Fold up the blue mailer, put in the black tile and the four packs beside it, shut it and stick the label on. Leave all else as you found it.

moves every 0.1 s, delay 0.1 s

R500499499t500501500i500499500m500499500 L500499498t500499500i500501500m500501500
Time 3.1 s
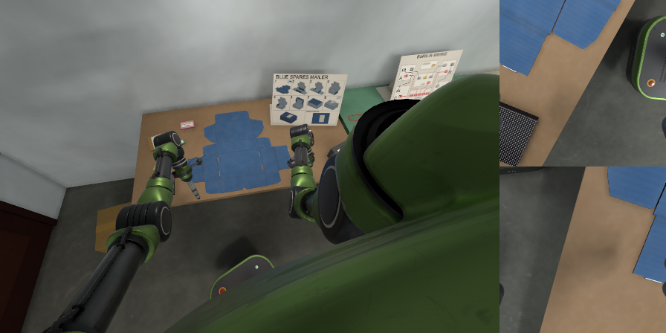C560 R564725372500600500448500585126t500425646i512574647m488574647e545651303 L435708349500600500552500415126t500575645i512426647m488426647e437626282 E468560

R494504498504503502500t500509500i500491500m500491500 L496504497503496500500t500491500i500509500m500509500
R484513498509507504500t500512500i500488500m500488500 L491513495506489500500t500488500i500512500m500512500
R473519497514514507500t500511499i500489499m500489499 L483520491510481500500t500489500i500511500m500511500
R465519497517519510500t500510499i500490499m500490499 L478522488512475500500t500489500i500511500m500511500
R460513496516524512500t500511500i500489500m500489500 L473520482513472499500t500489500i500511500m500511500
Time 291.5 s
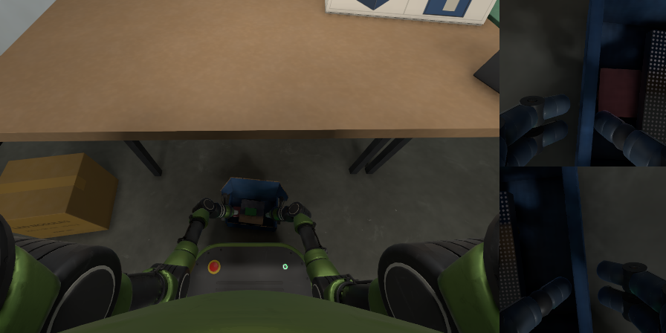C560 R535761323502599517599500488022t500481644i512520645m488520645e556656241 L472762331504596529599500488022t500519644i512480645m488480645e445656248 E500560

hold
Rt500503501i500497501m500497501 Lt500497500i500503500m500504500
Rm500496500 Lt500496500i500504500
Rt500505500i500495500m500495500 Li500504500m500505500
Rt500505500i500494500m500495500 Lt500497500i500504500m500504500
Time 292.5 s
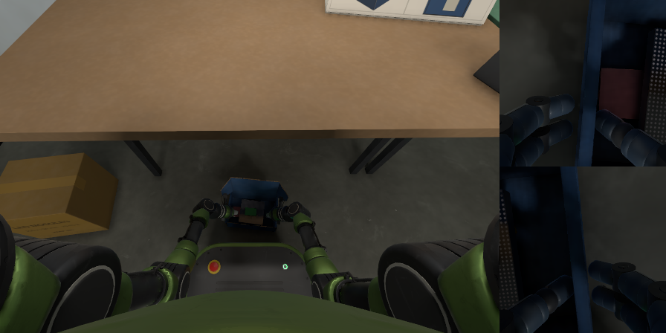C560 R535762323502599516599500488010t500486646i512512647m488513647e556656242 L473762331504596529599500488014t500517645i512485646m488486646e446656250 E500560

Rt500500499i500499500m500495500 Lt500496500i500505500m500505500
Rt500502499i500497499m500499499 Lt500501500i500505500m500505500
Rt500511495i500491496m500493497 Lt500501500i500505500m500505500
Rt500519491i500485493m500487494 Li500505500m500501500
Rt500524488i500481491m500483492 Lt500494498i500502499m500503499
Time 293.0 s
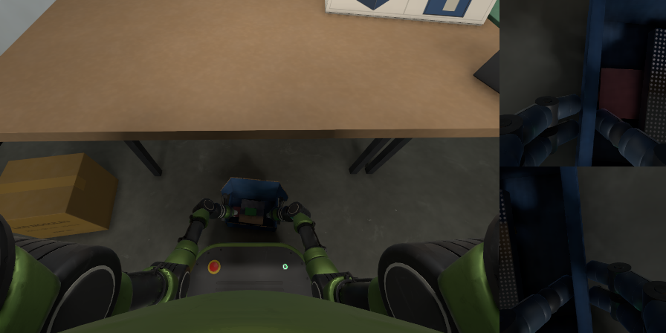C560 R535762323502599516599500488005t500488645i512510647m488511647e556656242 L472762331504596529599500488008t500516646i512491647m488491647e445656250 E500560

Rt500522488i500481491m500483492 Lt500485494i500508496m500509496
Lt500478489i500514492m500515492
Lt500478488i500516491m500517491
Rt500521489 Li500516492
Lt500479490
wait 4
L500498501
hold
hold
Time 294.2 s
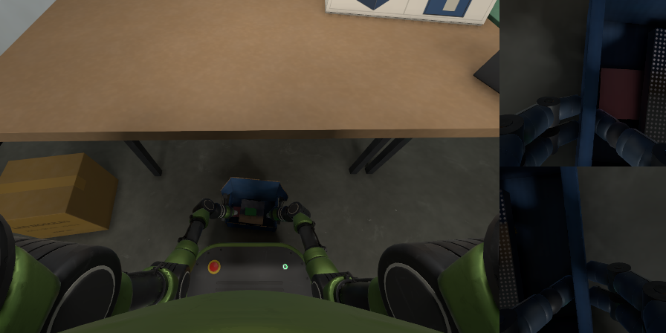C560 R535762323502599516599500488004t500489645i512510647m488510646e556656242 L473762331504596529599500488004t500513644i512492646m488492646e446656250 E500560

hold
R500497500 L500496500
R500494500 L500494500
R500490500 L499490500
R500486500 L499486500
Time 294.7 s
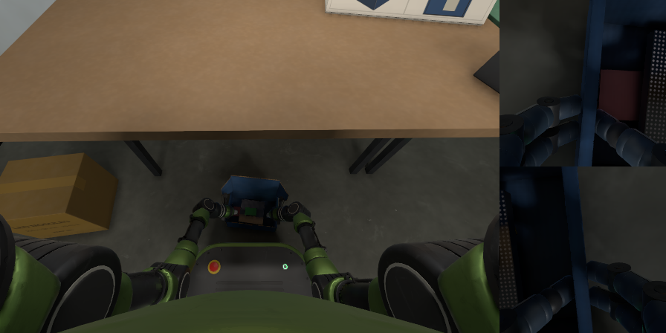C560 R535761323502599516599500487004t500489645i512510647m488510646e556656242 L473761331504596529599500488004t500513644i512492646m488492646e445656249 E500560

R500482501 L500482500
R500481500 L500481500
R500482500 L500482500
R500484499 L500484500
R500488501 L500488500
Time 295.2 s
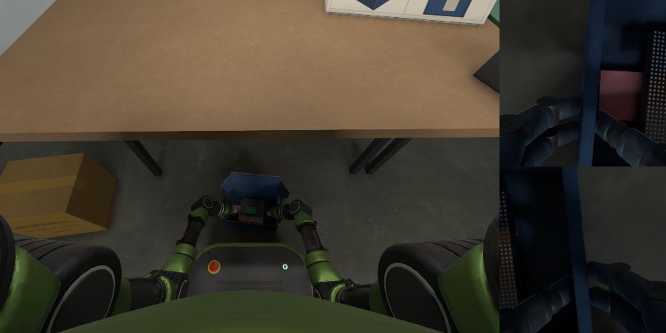C560 R535754323502599516599500488004t500489645i512510647m488510646e556656238 L472754332504596529599500488004t500513644i512492646m488492646e445656245 E500560

R500494500
hold
hold
R500490500 L499490499
R500480501500499500500 L499480498501499500500
